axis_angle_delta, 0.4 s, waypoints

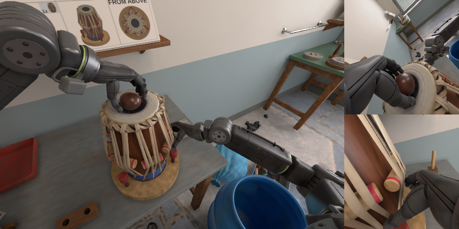R 466 -82 848, -11 81 -57, 99 14 0, 81, tips 13 -11 103, 18 89 104, 3 90 105, -10 90 102, -24 88 86. L 437 7 1070, 7 -12 -99, -50 86 -14, 56, tips 13 -5 104, 17 -74 105, 3 -73 105, -10 -73 102, -23 -77 91. Base. Head -14 43. Camera 134 -21 1290, 71 -18 -68, -24 -97 0

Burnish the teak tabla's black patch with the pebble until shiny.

right position: 0.0 0.0 0.0; thumb: 0.0 0.0 0.0; index: 0.0 -0.1 0.0; middle: 0.0 -0.1 0.0; little: 0.1 -0.1 0.0
left position: -0.1 0.0 0.4; rotation: -0.06 0.96 -0.28 0.5; gripper: 5.5; thumb: 0.0 -0.1 0.0; index: 0.0 0.0 0.0; middle: 0.0 0.0 0.0; ring: 0.0 0.0 0.0; little: 0.0 0.2 0.0
base: 0.0 0.0 0.0
